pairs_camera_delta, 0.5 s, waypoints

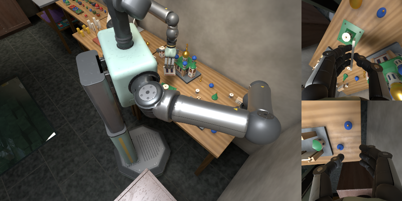R 475 129 964, 6 56 83, 67 59 -44, 39, tips 0 -29 145, 23 27 147, 0 28 147, -23 28 146. L 131 -241 1197, -1 75 66, 17 -65 74, 0, tips 0 11 144, 23 -6 146, 0 -6 146, -23 -6 146. Base. Camera 1865, -5 -56 -82

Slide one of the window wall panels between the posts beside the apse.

R: position x=+0 y=+2 z=+0 rotation rx=+0.0 ry=-0.1 rz=+0.1 grip=+1 thumb thumb_x=+0 thumb_y=-1 thumb_z=+0 index index_x=+0 index_y=+0 index_z=+0 middle middle_x=+0 middle_y=+0 middle_z=+0 ring ring_x=+0 ring_y=+0 ring_z=+0 | L: position x=+131 y=+115 z=-106 rotation rx=-4.4 ry=-25.2 rz=-18.0 thumb thumb_x=+0 thumb_y=-29 thumb_z=-17 index index_x=+0 index_y=+15 index_z=-8 middle middle_x=+0 middle_y=+15 middle_z=-8 ring ring_x=+0 ring_y=+16 ring_z=-8 | base forward=+0 left=+0 turn_left=+0.0
